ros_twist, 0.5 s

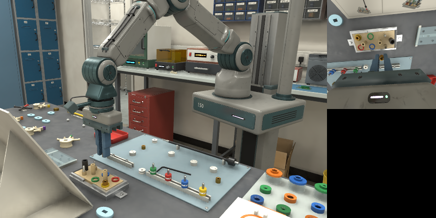R 666 75 71, 0 0 -100, 29 -96 0, 12. Camera 922 724 385, -56 -79 -27, -82 57 2

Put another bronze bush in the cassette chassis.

twist: {linear: {x: 0.086, y: 0.083, z: -0.040}, angular: {x: 0.00, y: 0.00, z: 0.00}}
gripper: {position: 0.000}
